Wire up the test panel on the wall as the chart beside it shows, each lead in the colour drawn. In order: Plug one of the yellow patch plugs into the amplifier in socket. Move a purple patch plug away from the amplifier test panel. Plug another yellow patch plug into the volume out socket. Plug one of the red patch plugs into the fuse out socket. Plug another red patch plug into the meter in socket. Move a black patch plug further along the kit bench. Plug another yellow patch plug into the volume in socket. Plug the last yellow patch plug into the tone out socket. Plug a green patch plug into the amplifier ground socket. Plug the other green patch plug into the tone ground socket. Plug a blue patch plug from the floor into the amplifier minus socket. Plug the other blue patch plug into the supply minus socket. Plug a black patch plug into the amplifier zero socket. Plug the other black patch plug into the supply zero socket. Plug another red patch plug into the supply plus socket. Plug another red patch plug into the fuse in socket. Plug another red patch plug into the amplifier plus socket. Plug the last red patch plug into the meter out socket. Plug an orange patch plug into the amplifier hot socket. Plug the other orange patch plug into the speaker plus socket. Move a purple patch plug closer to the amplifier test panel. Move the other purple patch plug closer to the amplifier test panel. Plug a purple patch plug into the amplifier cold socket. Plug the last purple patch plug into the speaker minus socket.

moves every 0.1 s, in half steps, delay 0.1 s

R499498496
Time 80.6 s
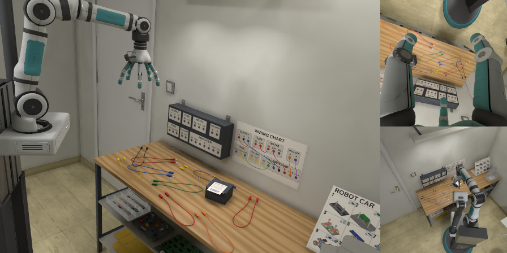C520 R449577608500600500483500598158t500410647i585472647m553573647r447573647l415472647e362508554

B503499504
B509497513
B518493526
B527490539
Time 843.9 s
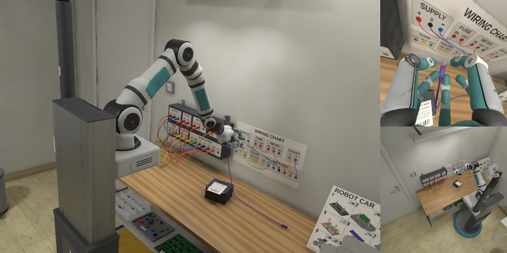C520 R573661638567563539527527408039t500464646i535488647m522529647r500509647l488490647e493537571

R432570541492490507500
R441578535492492507500
R447574535493494505500
R453560539497496503500
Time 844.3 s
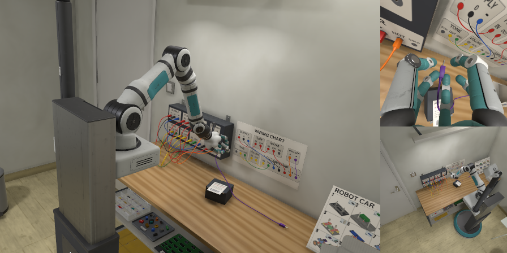C520 R559678648562569538532523408039t500464646i535488647m522529647r501509647l487490647e491546582

R461544543
R468532546
R477522547500500500500
R484516542
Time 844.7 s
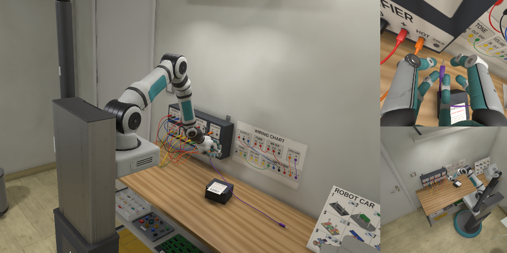C520 R552686658561569538532522408039t500464646i535488647m522529647r501509646l487491648e487555589

R490510531
R494504519
R499500509
R500498500
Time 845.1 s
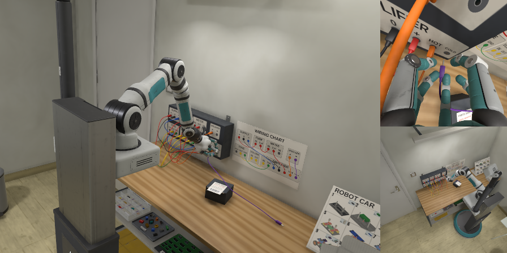C520 R550688664561569538533522408038t500464646i535488647m522529647r502508646l487491648e486558592

hold
hold
hold
hold
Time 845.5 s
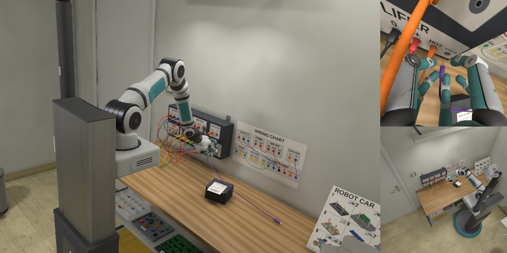C520 R550688664561569538533522408038t500464646i535488647m522529647r502508646l486491648e486558592

R500498496
R502498495
R502498495
hold
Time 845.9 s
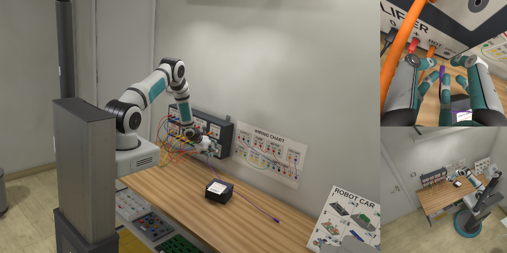C520 R551688663561569538533522408038t500464646i535488647m522529647r502508646l486491648e486558592

hold
hold
hold
hold
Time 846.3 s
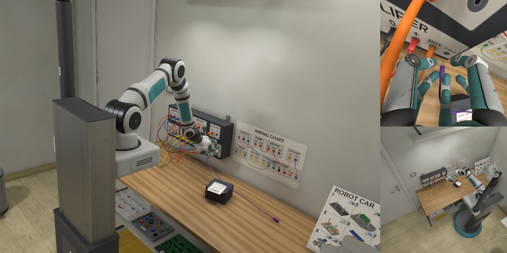C520 R551688663561569538533522408038t500464646i535488647m522529647r502507646l486491648e486558592

Rr499491494l510508496
Rr498489493l519511487
Rr497490495
Rr493493499l517510488
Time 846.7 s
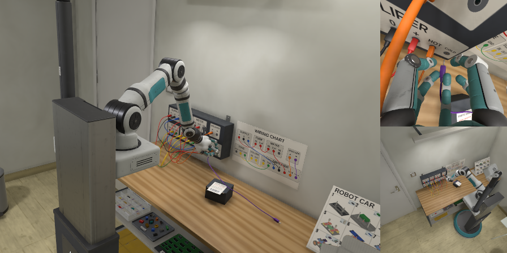C520 R551688663561569538533522408038t500464646i535488647m522529647r507506641l490491646e486558592

Rr489494501l513510490
Rr489494502
Rr490493501l513509491
hold
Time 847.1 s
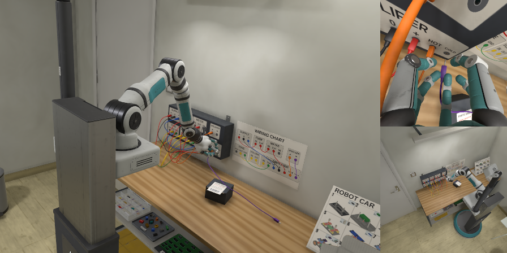C520 R551688663561569538533522408039t500464646i535488647m522529647r505508643l490491646e486558592

hold
Rt500514500i492503499
hold
hold
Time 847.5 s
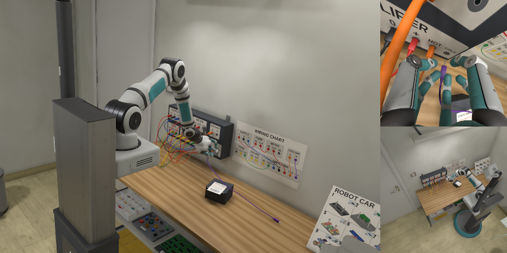C520 R551688663561569538533522408032t500474647i530490646m522529647r505508643l491491646e486558592

Ri497501500
Rr492491499
hold
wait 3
R503500503501504502500
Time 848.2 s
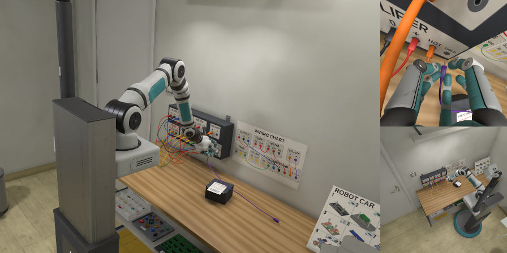C520 R551688663561569538533522408030t500478646i527491646m522529647r505508643l491491646e486558592

R507500508499508503500
R508502510499510503500
R506502511501508502500
R505500507501504502500
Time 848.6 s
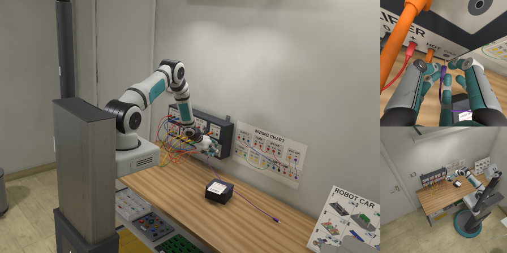C520 R552689666562571534526523406030t500478646i527491646m522529647r505508643l491491646e486561593

R505498502
R506500500
R506502500
R504502500
